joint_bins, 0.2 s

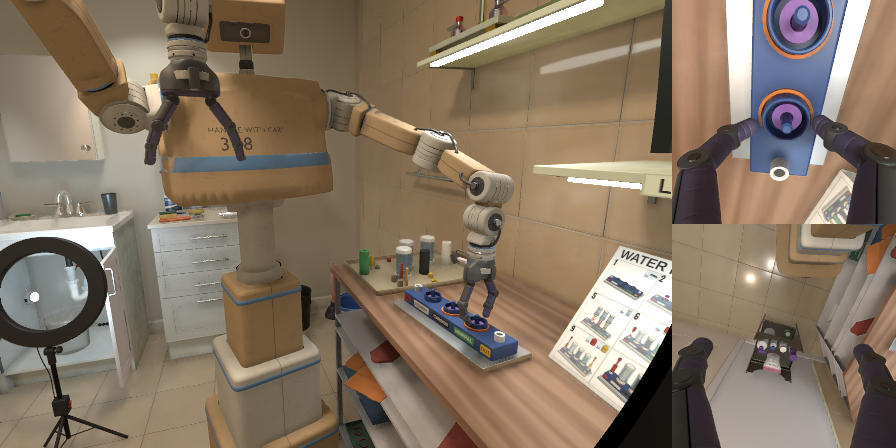R joints 134 28 -95 121 -83 41 94, 293 -188 1272, 0 0 -100, 0 100 0, 126, tips 0 -74 146, 0 74 147. L joints 64 31 -84 43 -68 -10 9, 445 381 877, 0 0 -100, 0 100 0, 48, tips 0 33 146, 0 -31 146. Torso joints 661. Base. Camera 956 -311 1286, -84 50 -22, 52 86 -2

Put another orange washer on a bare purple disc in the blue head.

128 128 128 128 128 128 128 255 128 128 128 128 128 128 128 128 128 127 128 128 127 123 128 128 128 128 128 128 128 128 128 128
